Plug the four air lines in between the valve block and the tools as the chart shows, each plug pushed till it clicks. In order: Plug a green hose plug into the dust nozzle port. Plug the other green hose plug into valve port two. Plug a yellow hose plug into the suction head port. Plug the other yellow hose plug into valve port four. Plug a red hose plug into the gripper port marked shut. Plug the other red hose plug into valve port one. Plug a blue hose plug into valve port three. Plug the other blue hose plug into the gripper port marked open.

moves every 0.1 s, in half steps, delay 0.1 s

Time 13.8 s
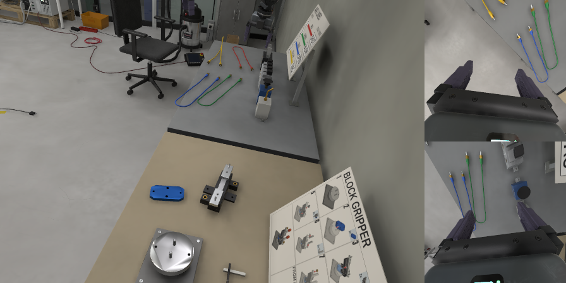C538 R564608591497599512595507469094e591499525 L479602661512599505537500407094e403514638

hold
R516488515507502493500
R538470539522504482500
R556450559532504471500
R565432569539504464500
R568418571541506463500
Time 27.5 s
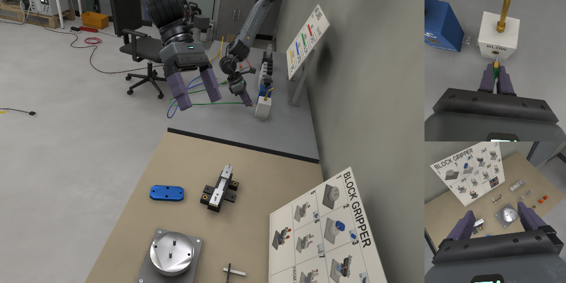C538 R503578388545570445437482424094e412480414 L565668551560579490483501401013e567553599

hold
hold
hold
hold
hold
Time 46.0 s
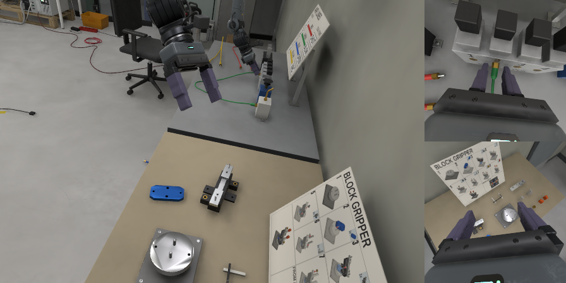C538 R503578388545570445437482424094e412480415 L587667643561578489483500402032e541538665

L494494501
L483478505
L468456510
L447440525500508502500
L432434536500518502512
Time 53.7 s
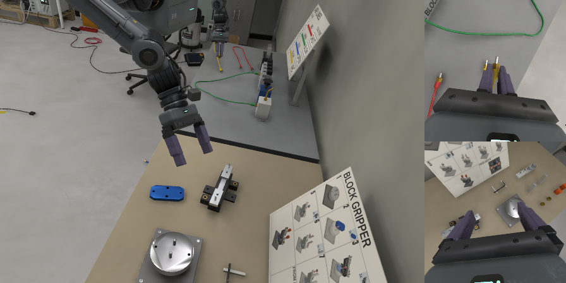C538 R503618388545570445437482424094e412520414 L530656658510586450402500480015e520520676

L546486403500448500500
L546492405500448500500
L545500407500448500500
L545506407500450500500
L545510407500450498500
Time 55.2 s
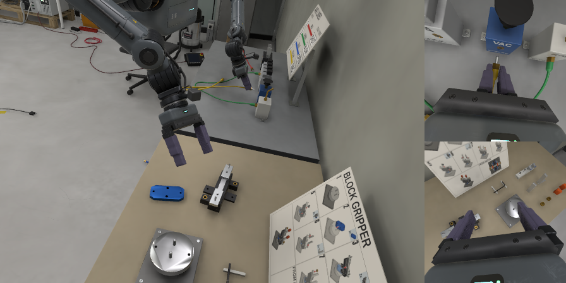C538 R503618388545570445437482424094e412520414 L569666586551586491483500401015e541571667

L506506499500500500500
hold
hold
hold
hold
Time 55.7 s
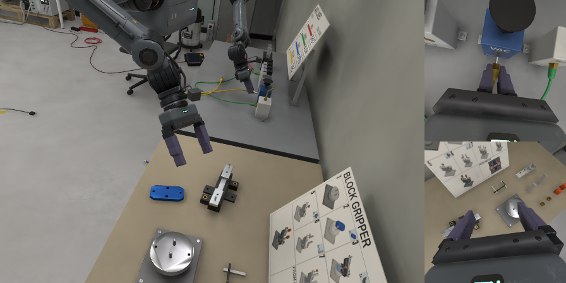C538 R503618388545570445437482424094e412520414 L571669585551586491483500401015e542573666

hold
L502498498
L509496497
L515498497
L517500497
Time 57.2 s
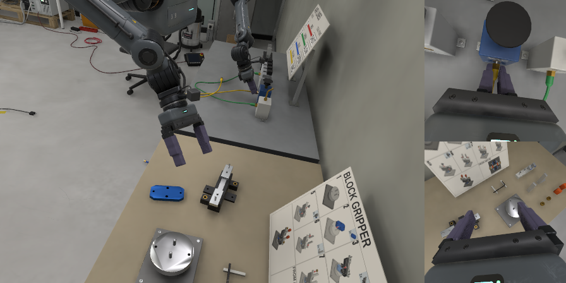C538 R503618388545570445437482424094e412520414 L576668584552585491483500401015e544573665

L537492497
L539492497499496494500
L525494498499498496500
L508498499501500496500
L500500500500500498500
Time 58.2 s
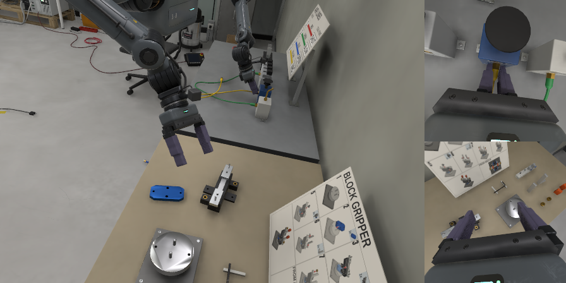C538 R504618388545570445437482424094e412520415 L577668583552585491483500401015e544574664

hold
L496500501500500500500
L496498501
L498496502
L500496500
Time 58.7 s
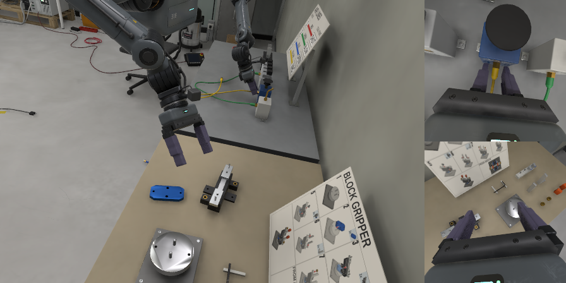C538 R503618388545570445437482424094e412520414 L576668584551585491483500401031e544574664

L498496500
L496494499
L486476501
L471456505
L453446510
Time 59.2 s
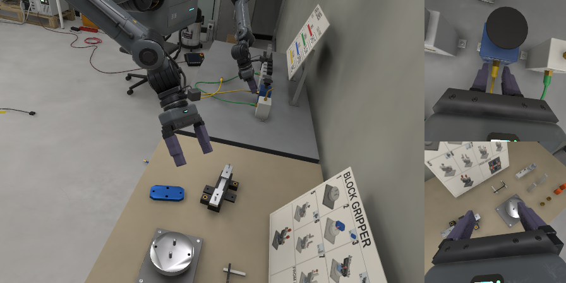C538 R503618388545570445437482424094e412520414 L575665584552585491483500401031e544572665

L443448512
L448462509
L460478507
L479492502
L494498501
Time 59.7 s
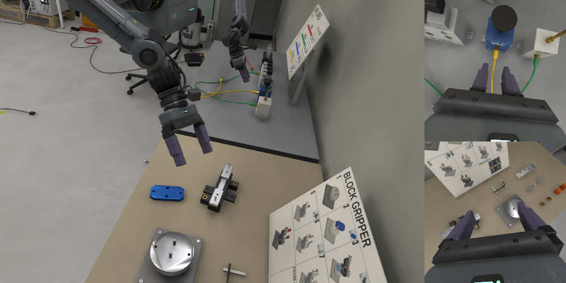C538 R503618388545570445437482424094e412520414 L562653586552585491483500401031e541566669

hold
hold
hold
R500490500e500490500 L500492500e500486502
R500474500e500474500 L500474500e500468502
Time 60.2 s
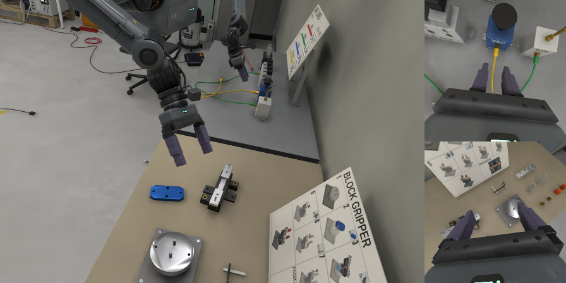C538 R503617388545570445437482424094e412520414 L561653586552585491483500401031e541566669

R500458500e500460500 L502458500e500458500
R500452500e500454502 L502452500e502456498
R500450500e500452502 L500450500e502456498
R500458500e500456500 L500456498e500456500
R500470500e502468498 L500470500e498464502
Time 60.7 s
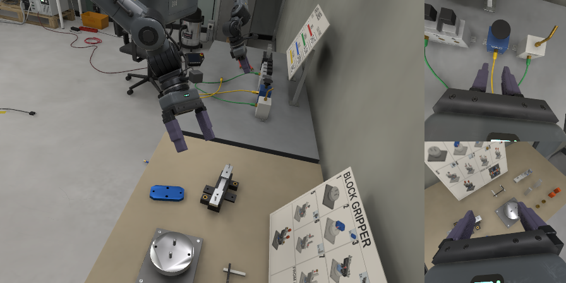C538 R503605388545570445437482424094e412509415 L561641586552585491483500401031e541555669

L500488500e500482500
Le502498500
hold
hold
hold
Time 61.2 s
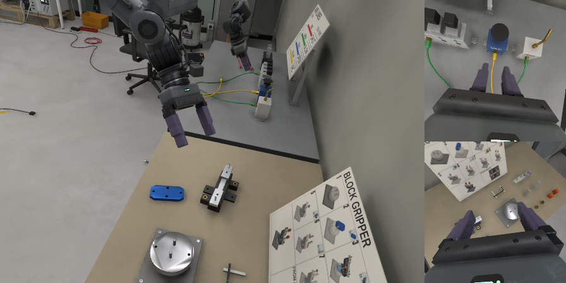C538 R503603388545570445437482424094e412505414 L561638586552585491483500401031e541551669

B500499499
B497492493
B491480481
B485467468
B480457458
B477450452
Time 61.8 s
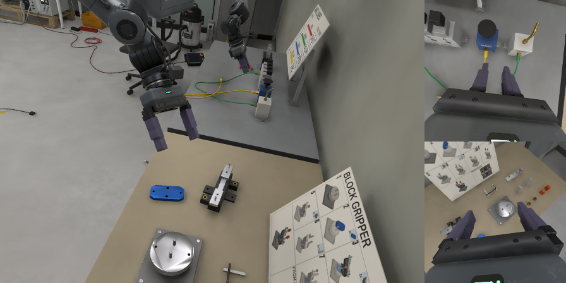C538 R488603380542570443433482428094e398505411 L557638575551585488478500403031e541551659

B476448450
B477451452
B480458458
B485468468
B491481481
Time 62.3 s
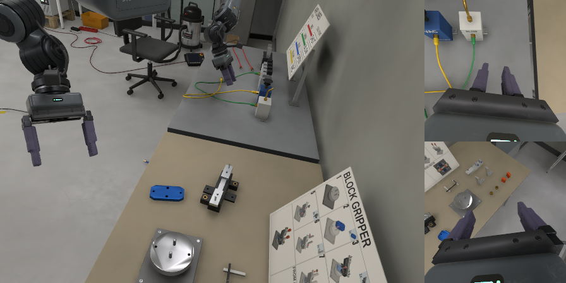C538 R438602360532570437422482440094e351504407 L538638541548585480462500408031e536551624

hold
hold
hold
hold
hold
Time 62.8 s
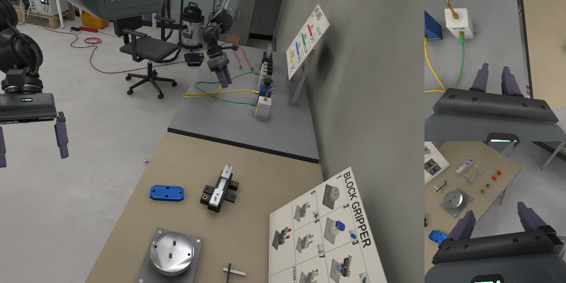C538 R424603357529570435419482444094e343504407 L533638533547585478458500409031e535551618

hold
L500510524499486506510
L499520551498470512500
L499524571497460516500
L499526581499452516500
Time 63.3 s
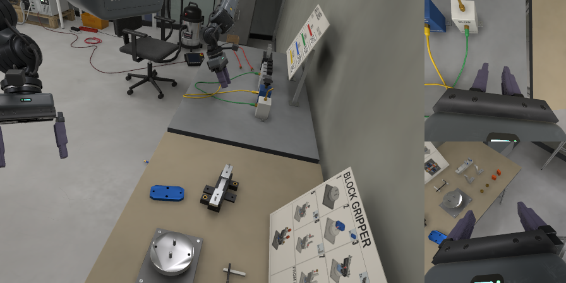C538 R424603357529570435419482444094e343504407 L532640538546587482468498405031e534549619

L498526591501448514500
L499522595502448513500
L498518599504448511500
L496512599506448509500
L499506597507448505500
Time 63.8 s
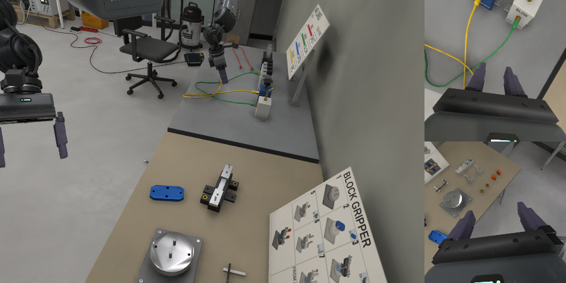C538 R424603357529571435419482444094e343504407 L532646563538593503516497401041e530542625

L498502599508448503500
L499498597510448500500
L499494593513448498500
L500490587513448494500
L503486586516448493500
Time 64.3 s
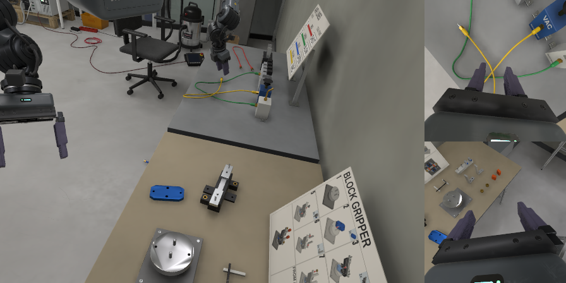C538 R424603357529570435419482444094e343504407 L531647590528592527561504421041e527534628

L503484582516450489500
L505486574517452485500
L507500572517454483500
L509516571517458483500
L508532556512472488500
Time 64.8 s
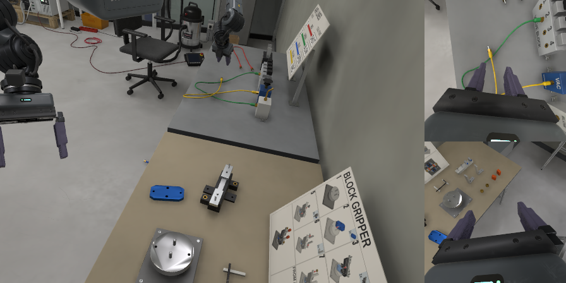C538 R424603357529570435419482444094e343504407 L532644612520583551591504459041e527535628

L507540538507486493500
L504526521503494496500
hold
L500500500500500500500
L500500498
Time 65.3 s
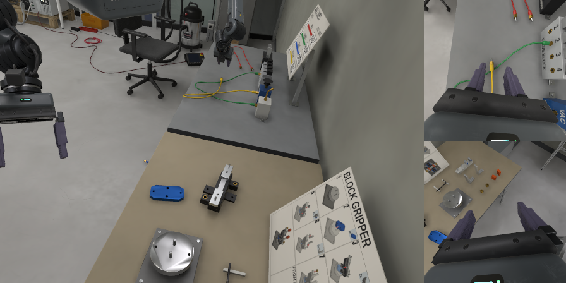C538 R424603357529570435419482444094e343504407 L534650621517579559596500473041e529539627

hold
hold
hold
R500504500 L500504500
R500518500e500518500 L500518500e500518500
R500534500e500534500 L500534500e500536500
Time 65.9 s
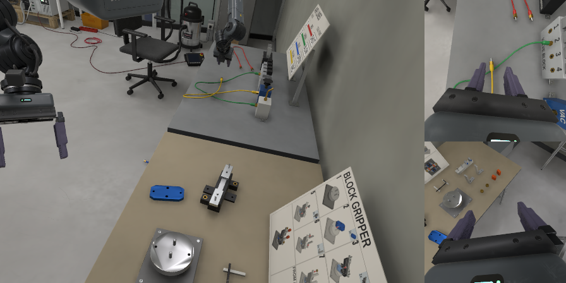C538 R424603357529570435419482444094e343505407 L534650621517579559596500473041e529539627

R500546500e500544500 L498546500e500546500
R500548500e500546498 L500548500e500546498
R500546500e498546498 L500546500e500544498
R500536500e500538502 L500536500e500538500
R500522500e499524504 L500522500e497526504
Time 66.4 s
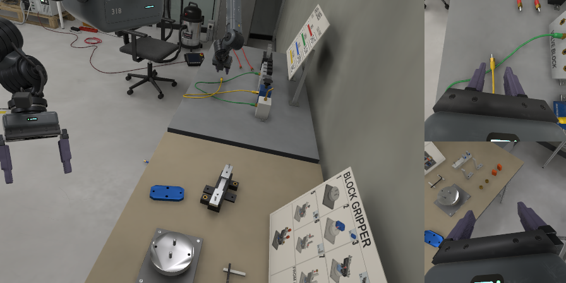C538 R424615357529570435419482444094e343517406 L534663621517579559596500473041e529551626

hold
hold
hold
hold
hold
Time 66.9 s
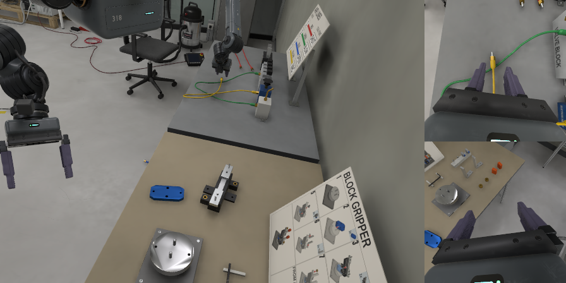C538 R424618357529570435419482444094e343520407 L534665621517579559596500473041e529554627

L502508513498508502506
L506514523493516503500
L507520528491520504500
L506526523489522504500
L505532517491518503500
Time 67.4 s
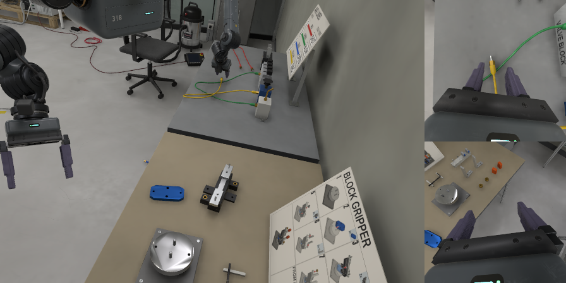C538 R424618357529570435419482444094e343520407 L535668625521581555593501463047e526548629

L504534513493514503500
L503532505496508501500
L500524500
L498514500
hold
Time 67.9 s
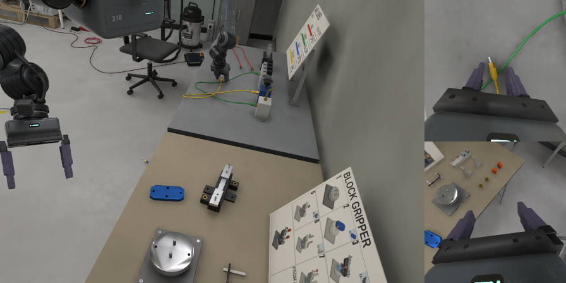C538 R424618357529570435419482444094e343520407 L536677628525584548589500454047e525548630

R500500500
L500500500500500500460
L500500500500500500460
L500500500500500500460
hold
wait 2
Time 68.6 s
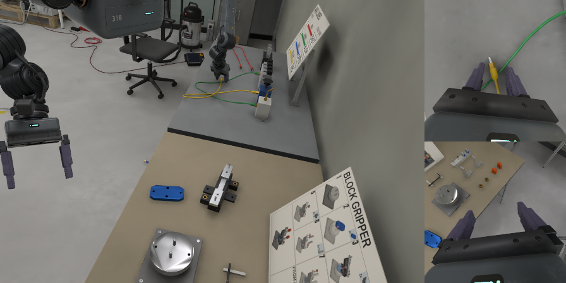C538 R424618357529570435419482444094e343520407 L536677628525584548589500454043e525548630

L500500500500500500464
hold
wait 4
L500500500500500500520
hold
hold
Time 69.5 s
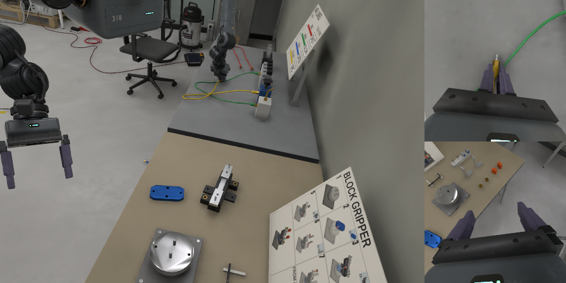C538 R424618357529570435419482444094e343520407 L536677628525584548589500454013e525548630

hold
hold
hold
L502500502
L504500509
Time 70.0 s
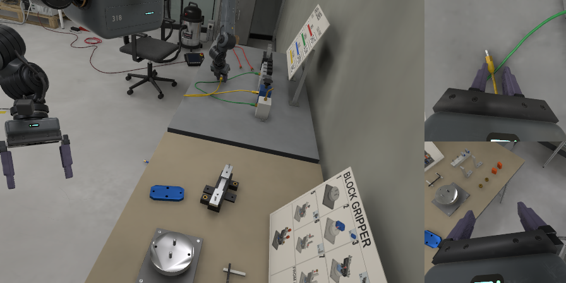C538 R424618357529570435419482444094e343520407 L536677628525584548589500454033e525548630

L506500509500500500467
L503500505
hold
hold
hold
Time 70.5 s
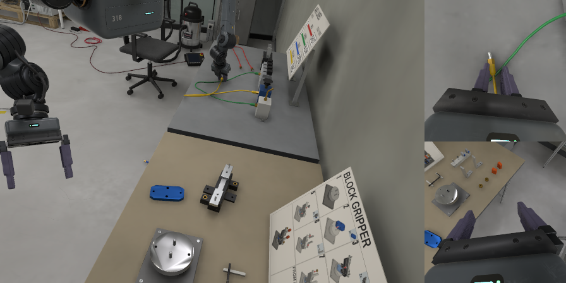C538 R424618357529570435419482444094e343520407 L536677630525584548589500454026e525547630

hold
L500502500
hold
hold
hold
L500498510
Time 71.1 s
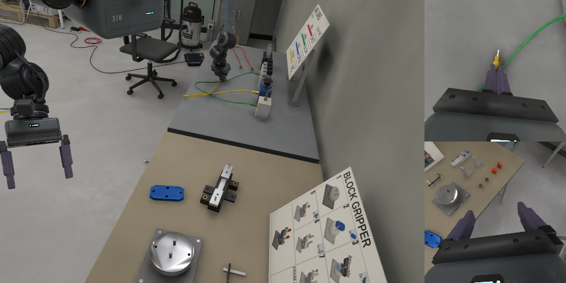C538 R424618357529570435419482444094e343520407 L536677630525584548589500454004e525547630

L502496521
L504496535
L504498543
L504500547
L504504543
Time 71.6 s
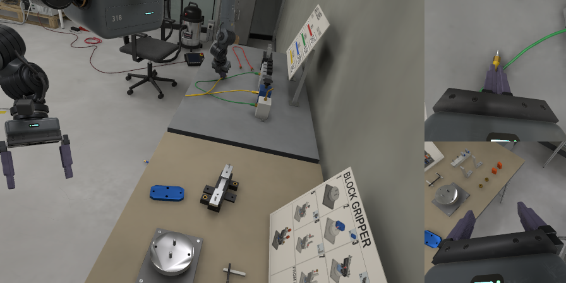C538 R424618357529570435419482444094e343520407 L537677638525584548589500454004e524544631

L501504529
L500504512500500500528
L499502504
hold
hold
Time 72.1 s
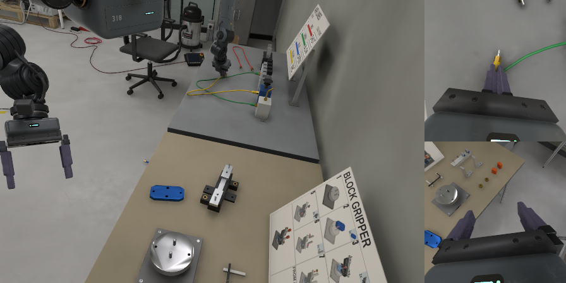C538 R424618357529570435419482444094e343520407 L538677643525584548589500454004e524542631

hold
hold
hold
hold
hold
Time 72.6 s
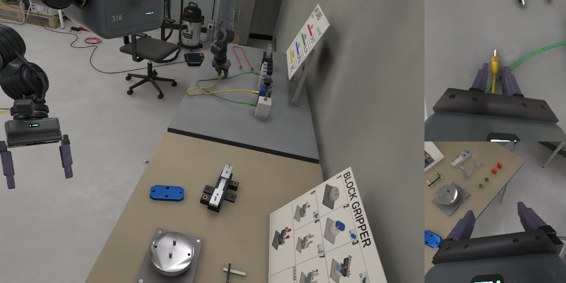C538 R424618357529570435419482444094e343520407 L537677643525584548589500454032e524542631

hold
L504498509505492497500
L507496518511482494500
L507504516511482494500
L504512511509486497500
L501508508506492499500
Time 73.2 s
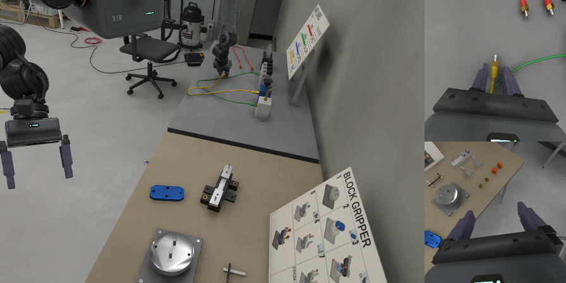C538 R424618357529570435419482444094e343520407 L539678646522580556593499464032e525546630

L499506506502496500468
hold
hold
hold
L495508503502500502500
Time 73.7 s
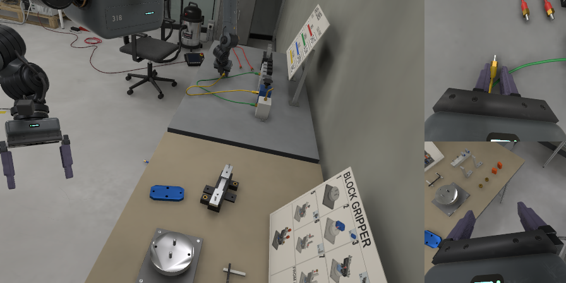C538 R424618357529570435419482444094e343520407 L539677647522579557594499466024e525547630

hold
hold
hold
L494476497
L498442489499504504500
L518418479500520502500
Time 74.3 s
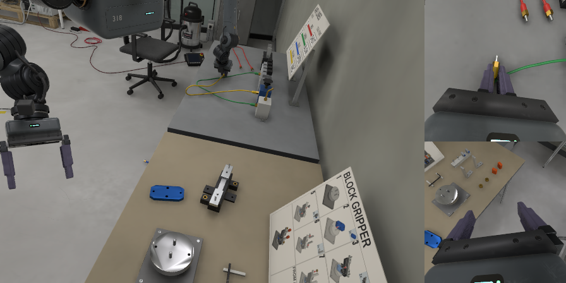C538 R424618357529570435419482444094e343520407 L539675646521579558594499466013e525546630

L534412472500536500500e463414512
L538430470500546500500
L538454472500550500500
L538470470500552500500
L536478470498554500500
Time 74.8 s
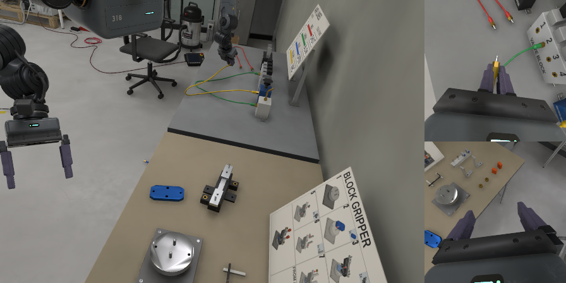C538 R424618357529570435419482444094e343520407 L547656639538579548578501437013e517525632

L536486472498556498500
L536492472500558498500
L536500470500558500500
L536508468498558500500
L537516466498558500500
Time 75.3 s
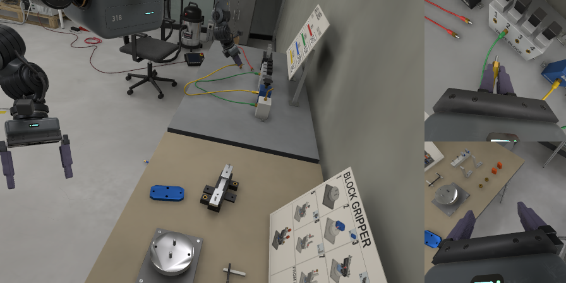C538 R424618357529570435419482444094e343520407 L557653631557579522536501407013e518521629

L539524466500556498500
L550538462500552498500
L559550464500544500500
L558550474500526502500
L548540484
